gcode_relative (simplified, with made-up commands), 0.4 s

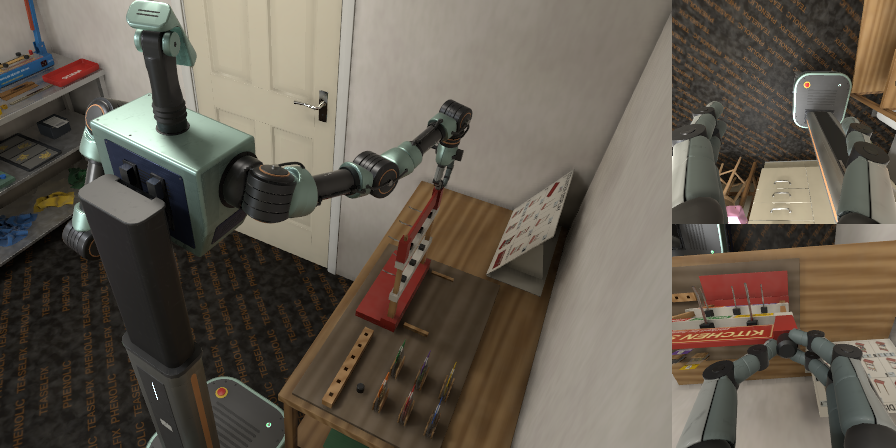R 678 -395 398, 2 1 -100, 100 9 2, 9, tips 0 -13 143, 12 13 145, -12 12 146. L 242 256 185, 0 4 -100, -5 -100 -4, 126, tips 0 75 145, 12 -74 147, -12 -74 147. Base. Camera -573 -780 1329, 65 38 -66, 55 -84 5

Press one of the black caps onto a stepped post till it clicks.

T1 G91 G1 X1.4 Y-1.1 Z7.1 A0.0 B0.0 C0.0 S0.2
T1 M100 (index) 0.0 1.1 1.2
T2 G91 G1 X0.3 Y-0.8 Z0.1
